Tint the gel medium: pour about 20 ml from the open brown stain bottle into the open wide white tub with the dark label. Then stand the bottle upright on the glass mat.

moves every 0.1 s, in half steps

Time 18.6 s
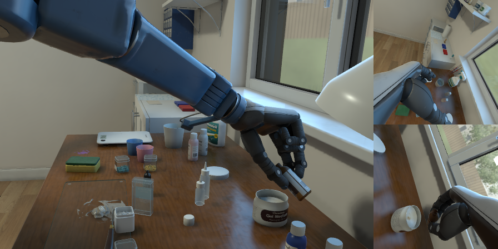C513 R560565423548584477570478568026t521543676i534591678m509588678r486561579l469559572e452480328 L446474519581558498527459413136t521515675i530352677m506351678r482350673l460353646e336434577

hold
hold
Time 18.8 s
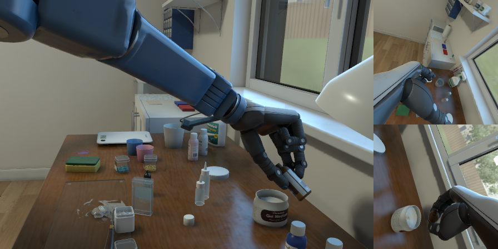C513 R560565423548584477570478568026t521543676i534591678m509588678r486561579l469559572e452480328 L446474519581558498527459413136t521515675i530352677m506351678r482350673l460353646e336434577

hold
hold
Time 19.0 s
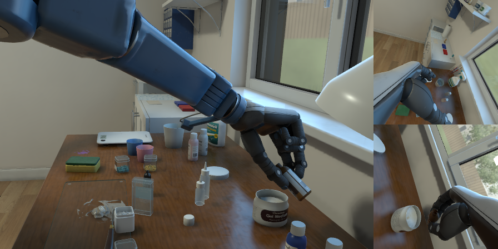C513 R560565423549584477570478568026t521543676i534591678m509588678r486561579l469559572e452480328 L446474519581558498527459413136t521515675i530352677m506351678r482350673l460353646e336434577

hold
hold
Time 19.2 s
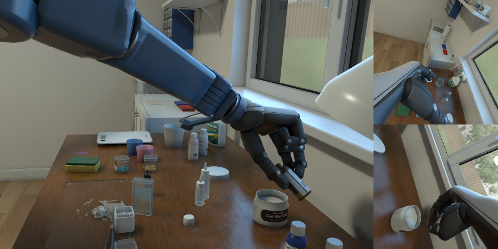C513 R560565423549584477570478568026t521543676i534591678m509588678r486561579l469559572e452480328 L446474519581558498527459413136t521515675i530352677m506351678r482350673l460353646e336434577

hold
R488490503
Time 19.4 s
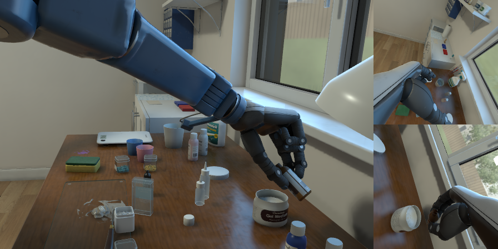C513 R560565423549584477570478568026t521543676i534591678m509588678r486561579l469559572e452480328 L446474519581558498527459413136t521515675i530352677m506351678r482350673l460353646e336434577

R475482508
R454472515502502500500
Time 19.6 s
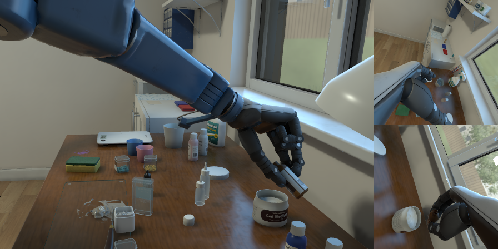C513 R558564424549584477570478568026t521543676i534591678m509588678r486561579l469559572e452479327 L446474519581558498527459413136t521515675i530352677m506351678r482350673l460353646e336434577

R435466521503502503500
R418462529508506506500e500484492
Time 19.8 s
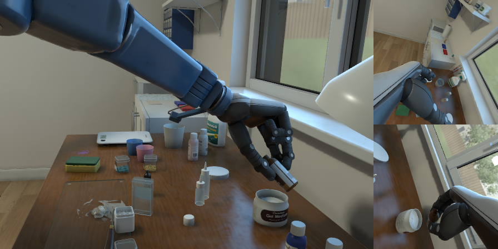C513 R551560427548585478571477567026t521543676i534591678m509588678r486561579l469559572e451478325 L446474519581558498527459413136t521515675i530352677m506351678r482350673l460353646e336434577

R411460531510508508500e500482492 Le506502499
R405464534513510511500e498488492
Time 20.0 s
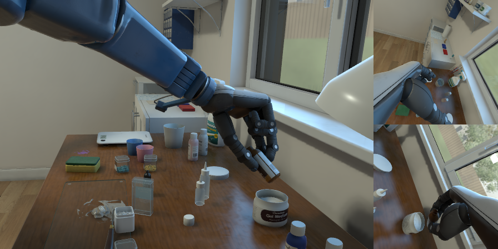C513 R542557430546587480573476564026t521543676i534591678m509588678r486561579l469559572e451476323 L446474519581558498527459413136t521515675i530352677m506351678r482350673l460353646e336435577

R405464534515512513500e500492498
R403476532518514516500
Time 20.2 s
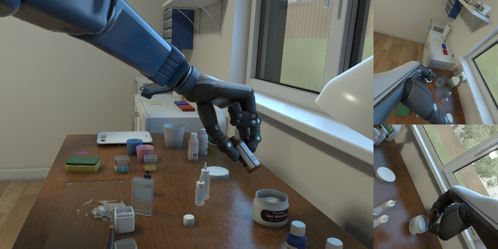C513 R532553434541590484576476560026t521543676i534591678m509588678r486561579l469559572e451475321 L446474519581558498527459413136t521515675i530352677m506351678r482350673l460353646e336433577

R403478532520516518500e500504500
R401480533522516517500e501502504
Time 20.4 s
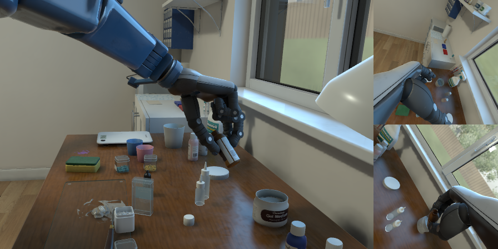C513 R521551438535593489581476553026t521543676i534591678m509588678r486561579l469559572e451475320 L446474519581558498527459413136t521515675i530352677m506351678r482350673l460353646e336434577

R401482535520516518500
R401486535520516518500
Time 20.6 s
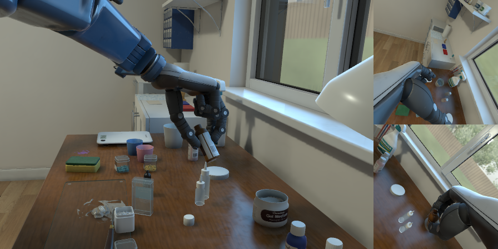C513 R511549442530595495585476546026t521543676i534591678m509588678r486561579l469559572e451476320 L446474519581558498527459413136t521515675i530352677m506351678r482350673l460353646e336434577

R399492533522516517500e501524514
R399498533522516517500e501526514
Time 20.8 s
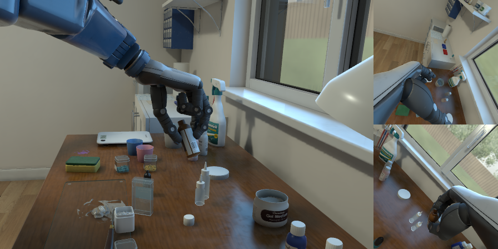C513 R500548445524597501589478539026t521543676i534591678m509588678r486561579l469559572e450478320 L446474519581558498527459413136t521515675i530352677m506351678r482350673l460353646e337434577

R401500533523516519500e501528514
R401508533525518521500e500538518
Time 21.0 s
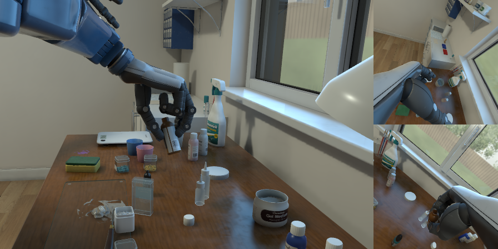C513 R489548449518598508593480532026t521543676i534591678m509588678r486561579l469559572e450481321 L446474519581558498527459413136t521515675i530352677m506351678r482350673l460353646e337434577

R403510532525518521500e499544515
R404516530525518521500e497550515
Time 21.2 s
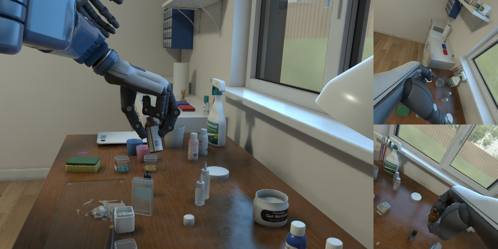C513 R479549453512598517596484524026t521543676i534591678m509588678r486561579l469559572e450485322 L446474519581558498527459413136t521515675i530352677m506351678r482350673l460353646e337434577

R410522527525518521500e495556513
R414528526527518518500e491562514
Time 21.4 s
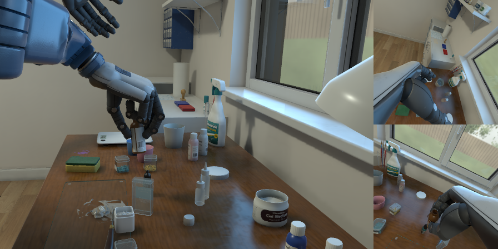C513 R469551457507596526598489516026t521543676i534591678m509588678r486561579l469559572e450491323 L446474519581558498527459413136t521515675i530352677m506351678r482350673l460353646e337434577

R416538525525518519500e489568515
R420548527520514516500e488566521
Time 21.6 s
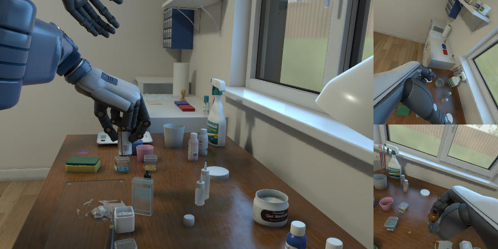C513 R460555460503594534600494508026t521543676i534591678m509588678r486561579l469559572e448498325 L446474519581558498527459413136t521515675i530352677m506351678r482350673l460353646e337434577

R426556525512508509500
R439560520507504505500
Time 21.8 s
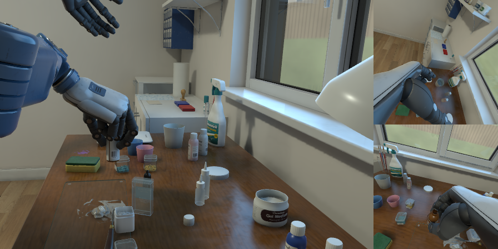C513 R452561463500592539600498504026t521543676i534591678m509588678r486561579l469559572e447505328 L446474519581558498527459413136t521515675i530352677m506351678r482350673l460353646e337434577

R454560515
R471558507e489536515
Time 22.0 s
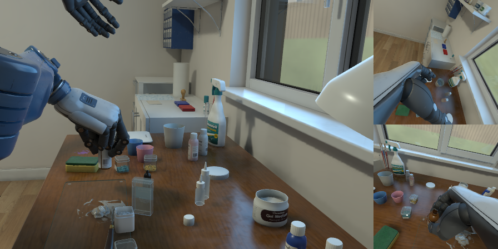C513 R447568465500592540600498503026t521543676i534591678m509588678r486561579l469559572e446511330 L446474519581558498527459413136t521515675i530352677m506351678r482350673l460353646e337434577

R482554504e492526510
R490544500
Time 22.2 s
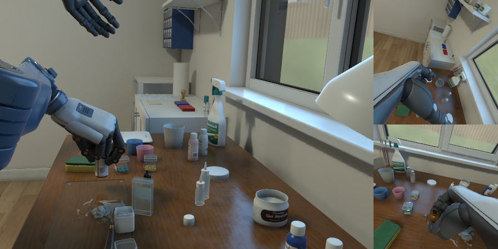C513 R445574466500592540600498504026t521543676i534591678m509588678r486561579l469559572e445514331 L446474519581558498527459413136t521515675i530352677m506351678r482350673l460353646e337434577

R494536499
R498522498
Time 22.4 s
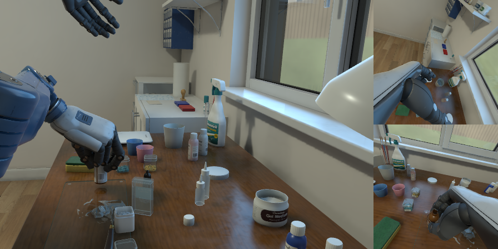C513 R444577466500592540600499504026t521543676i534591678m509588678r486561579l469559572e444516331 L446474519581558498527459413136t521515675i530352677m506351678r482350673l460353646e337434577

R499514496
R499506496
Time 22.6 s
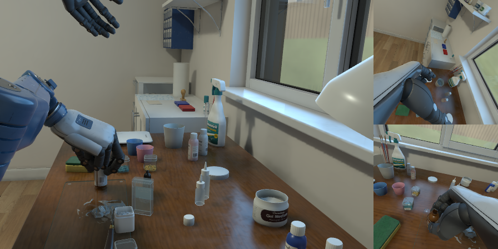C513 R444580466500592540600499504026t521543676i534591678m509588678r486561579l469559572e443517331 L446474519581558498527459413136t521515675i530352677m506351678r482350673l460353646e337434577

hold
hold
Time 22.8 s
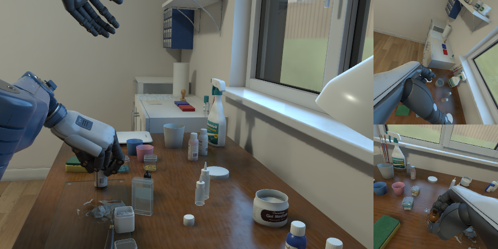C513 R444580466500592540600499504026t521543676i534591678m509588677r486561579l469559572e443518331 L446474519581558498527459413136t521515675i530352677m506351678r482350673l460353646e337434577

hold
Rt501505499i499497499m500497499
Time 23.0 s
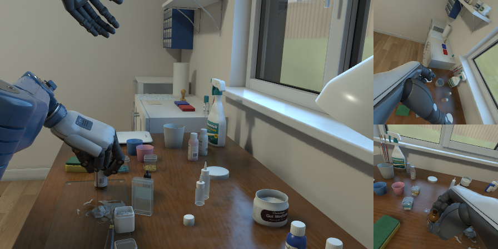C513 R444580466500592540600499504026t521543676i534591678m509588677r486561579l469559572e443518331 L446474519581558498527459413136t521515675i530352677m506351678r482350673l460353646e337434577

Rt499500500i500500501m500499500
Rt500499500i500501500m500501500
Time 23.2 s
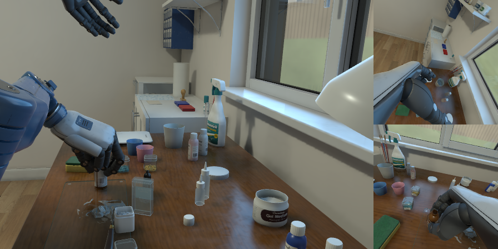C513 R444580466500592540600499504027t521542677i534591678m509588678r486561579l469559572e443518331 L446474519581558498527459413136t521515675i530352677m506351678r482350673l460353646e337434577

Ri500501500
Rt500499500m500502500
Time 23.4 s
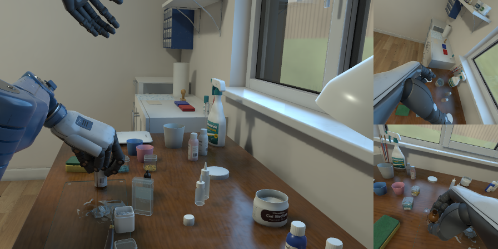C513 R444580466500592540600499504029t521541677i534592679m509589678r486561579l469559572e443518331 L446474519581558498527459413136t521515675i530352677m506351678r482350673l460353646e337434577

Ri500502500m500502500
Rt500495500i500505500m500506500r500500501l500500501
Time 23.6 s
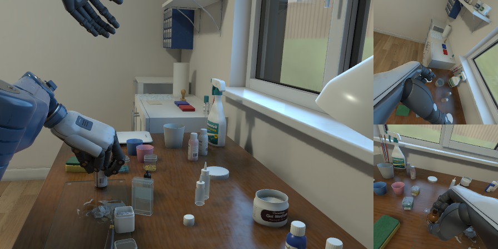C513 R444580466500592540600499504030t521540677i534593678m509590678r486561579l469559572e443518331 L446474519581558498527459413136t521515675i530352677m506351678r482350673l460353646e337434577

Rt500492500i500508500m500509500r500496504l500499502
Rt500490500i500509500m500512500r500497509l501497508
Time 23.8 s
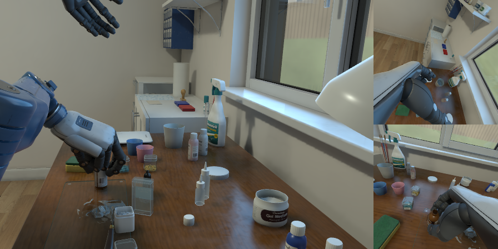C513 R444580466500592540600499504038t521536677i534597678m509595678r486559581l469559573e443518331 L446474519581558498527459413136t521515675i530352677m506351678r482350673l460353646e337434577

Rt500489500i499510500m500512501r500498507l501498505
Rt501489500i499510500m500511501r500500504l501498508
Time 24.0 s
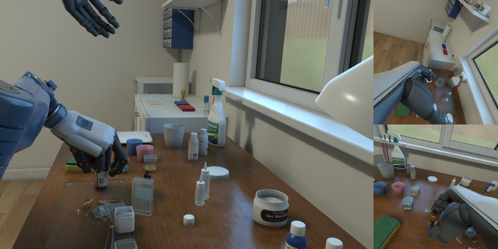C513 R444580466500592540600499504052t521530677i534603679m509603678r486557587l469557578e443518331 L446474519581558498527459413136t521515675i530352677m506351678r482350673l460353646e337434577

Rt501489500i500511500m500511500r500500503l501499506
Rt500489500i500511500m500511500r500500503
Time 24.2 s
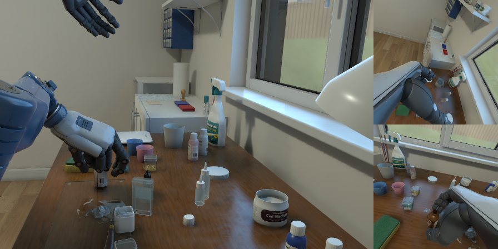C513 R444580466500592540600499504066t521523677i534610679m509610678r486557588l470556582e443518331 L446474519581558498527459413136t521515675i530352677m506351678r482350673l460353646e337434577

Rt500490500i500510500m500510500r500500503
Rm500506500r500500503l500500501
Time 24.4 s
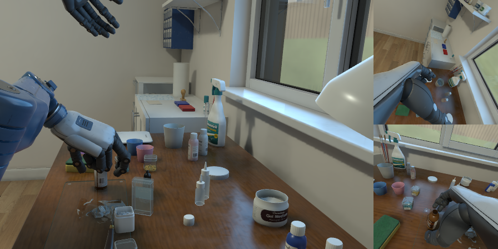C513 R444580466500592540600499504076t521518677i534615679m509615678r486557590l470556584e443518331 L446474519581558498527459413136t521515675i530352677m506351678r482350673l460353646e337434577

Rr500500503
hold
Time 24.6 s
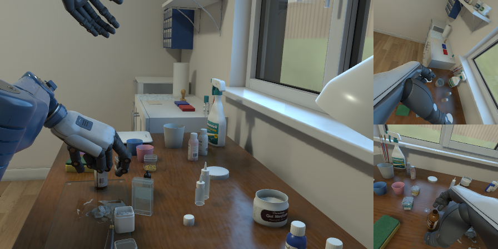C513 R444580466500592540600499504084t521514677i534619679m509619678r486557592l470556584e443518331 L446474519581558498527459413136t521515675i530352677m506351678r482350673l460353646e337434577

hold
hold
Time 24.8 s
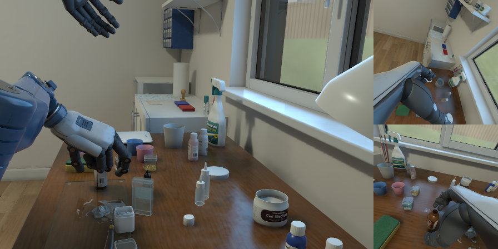C513 R444580466500592540600499504085t521513677i534620679m509619678r486557593l469556584e443518331 L446474519581558498527459413136t521515675i530352677m506351678r482350673l460353646e337434577

hold
hold
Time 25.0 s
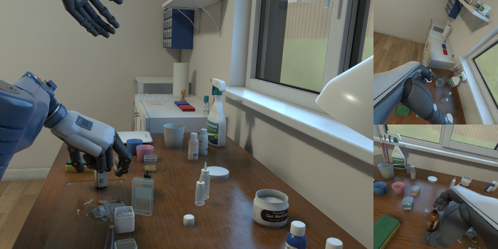C513 R444580466500592540600499504085t521513677i534620679m509619678r486557593l469556584e443518331 L446474519581558498527459413136t521515675i530352677m506351678r482350673l460353646e337434577

hold
R498494498
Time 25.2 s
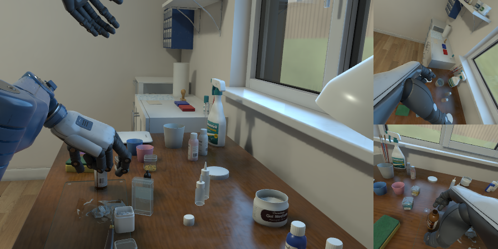C513 R444580466500592540600499504085t521513677i534620679m509619678r486557593l469556584e443518331 L446474519581558498527459413136t521515675i530352677m506351678r482350673l460353646e337434577

R499486494
R498474490e507482494
